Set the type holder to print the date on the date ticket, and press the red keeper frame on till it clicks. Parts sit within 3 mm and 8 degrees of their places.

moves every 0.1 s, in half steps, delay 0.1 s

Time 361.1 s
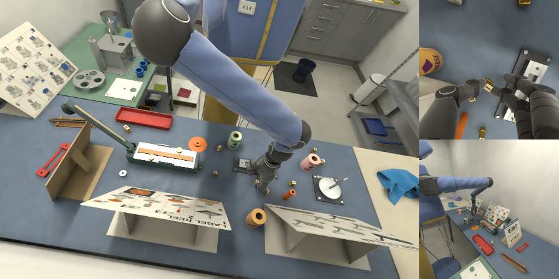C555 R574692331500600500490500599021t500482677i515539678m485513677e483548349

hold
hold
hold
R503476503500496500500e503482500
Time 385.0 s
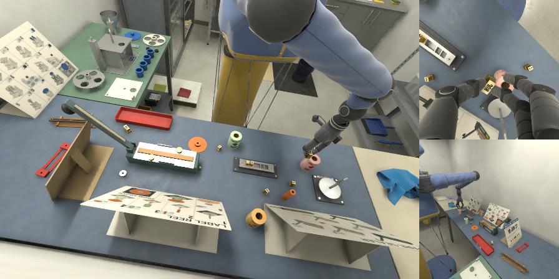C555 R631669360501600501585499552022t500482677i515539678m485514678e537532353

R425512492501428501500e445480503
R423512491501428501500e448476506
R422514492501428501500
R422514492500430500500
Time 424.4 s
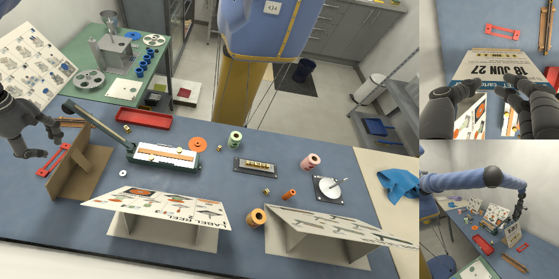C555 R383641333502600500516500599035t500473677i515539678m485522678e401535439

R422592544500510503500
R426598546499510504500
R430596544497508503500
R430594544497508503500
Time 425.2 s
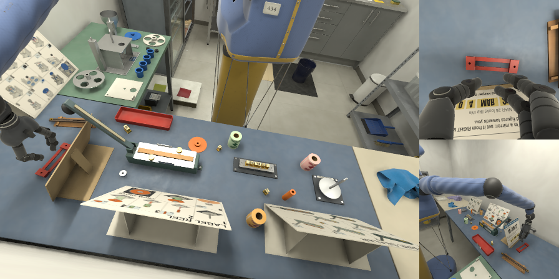C555 R352681350501600501528499596035t500474677i515539678m485522678e399549440

R485536513499502501500e509534479
R495520509e505526480
Re507516484
hold
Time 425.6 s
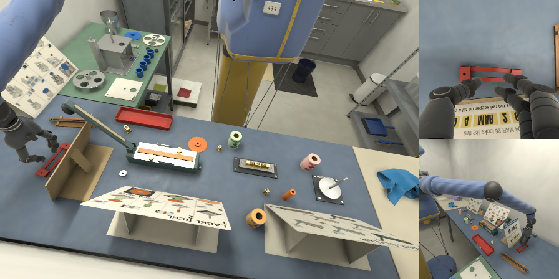C555 R348688352501600500529500596035t500474677i515539678m485522678e399554440

hold
Rm500501501
Rt500486503i500512501m500515503
Rt500455503i500539500m500546503
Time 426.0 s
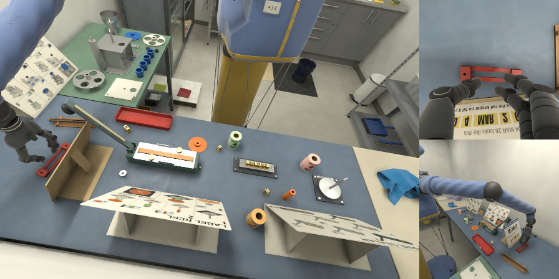C555 R348688352501600500529500596036t500473677i515539678m485523679e399554440

Rt500431493i500554493m500564496
Rt500428478i500562482m500577479
Rt500452477i500544481
Rt500476485i500525487m500530484
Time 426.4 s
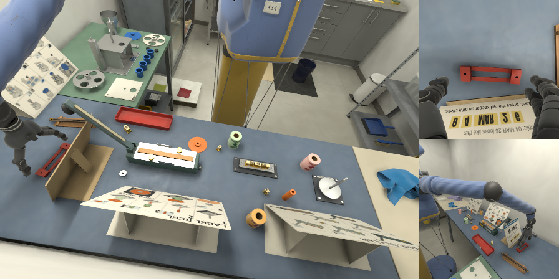C555 R348688352500600500529500596153t500396667i515603669m485600671e399554440

Ri500509494
Rt500493495
hold
hold
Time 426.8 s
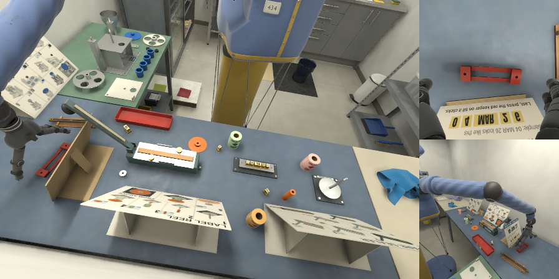C555 R348688352501600500529500596153t500381657i515618660m485618661e399554440

R504512507t500507506i500495502m500495502
R506532508t500514512i500487508m500487508e507532479
R506546508500498500500t500514511i500487509m500488508e509546479
R503550508t500507505i500489508m500489507e511546477
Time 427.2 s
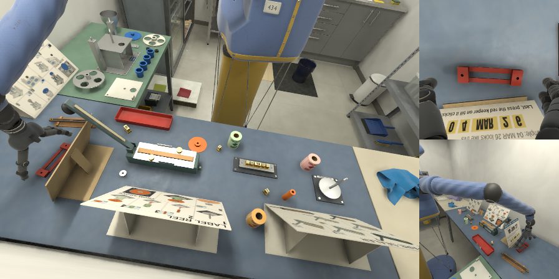C555 R349693353501600500529500596153t500390665i515610665m485610665e399556439

R504544507t500506503i500494504m500494504e511540480
R504530504t500503502i500495503m500495503e509536479
R504512504t500505503m500498501e508526483
R503500503t500500501m500499501
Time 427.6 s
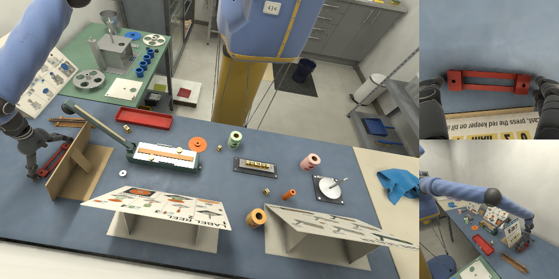C555 R349702353501600500528499596153t500398670i515602671m485602671e400563438

Rt500504502i500496502m500496502
R503496503t500514506i500488505m500488505
Rt500504502i500496503m500496503
Ri500493505m500494505
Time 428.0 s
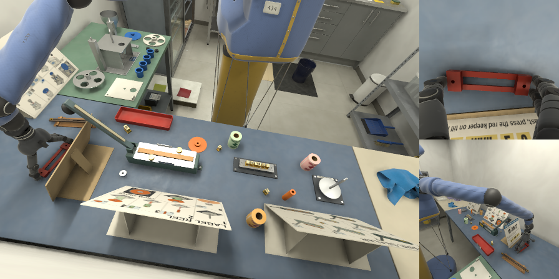C555 R349702353501600500528500596153t500405674i515595674m485595674e400564438

Rt500499500i500501500m500503499
Rt500510504i500493502m500494501
Rt500521507i500486504m500487503
Rt500521507i500485505m500486504
Rt500528509i500477508m500479508
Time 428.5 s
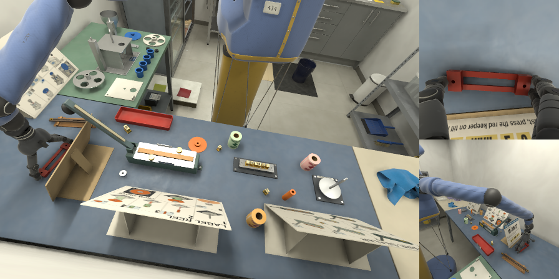C555 R349702353501600500528500596153t500406674i515594675m485594675e400564438

Ri500476508
Rt500528509m500478508
Ri500477508m500479507
hold
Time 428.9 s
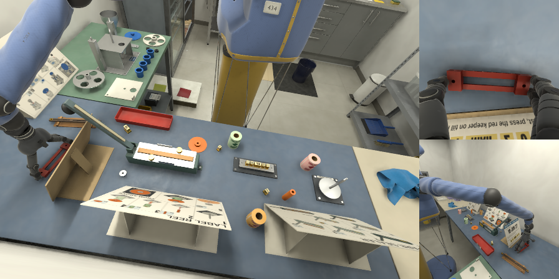C555 R349701353501600500528500596153t500406675i515593676m485593676e400564439

R501498501
R501494501
R503488503
R503478503
R503468503
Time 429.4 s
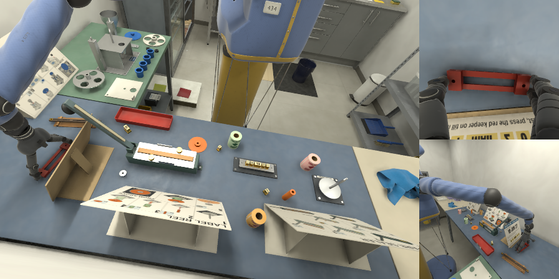C555 R349701353501600500528500596153t500405675i515593677m485592676e400563439

R502462504
R503464503
R504478504
R504490501
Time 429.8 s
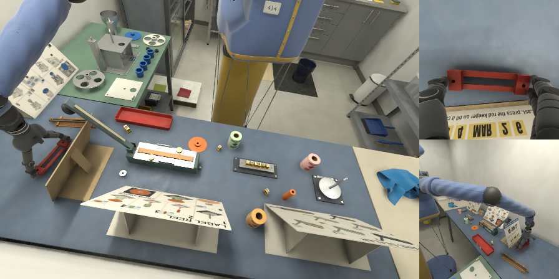C555 R349694353500600500528500596153t500405675i515593677m485592676e399561441

hold
hold
R503470503
R506442500500502500500
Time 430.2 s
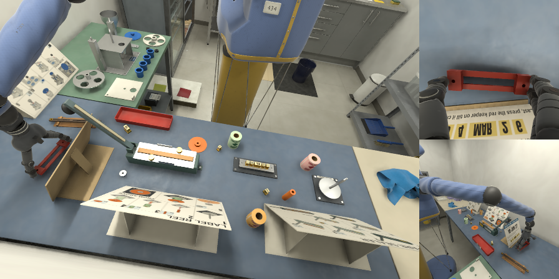C555 R349694353501600500528500596153t500405675i515593677m485592676e399561441

R518414487500506500500
R532398472501510501500
R547390456501512501500
R552392448500514500500
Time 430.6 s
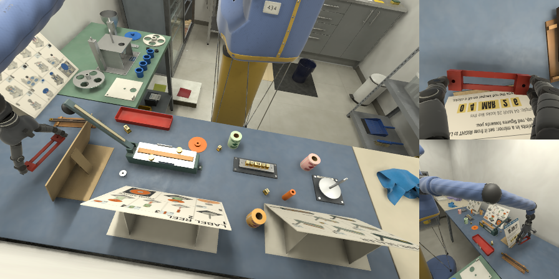C555 R353676349500600499533501594153t500405675i515593677m485592676e398556445

R557394443501516499500e519470451
R555394445501516499500e521466449
R555398448501516499500e524464446
R550406453501514499500
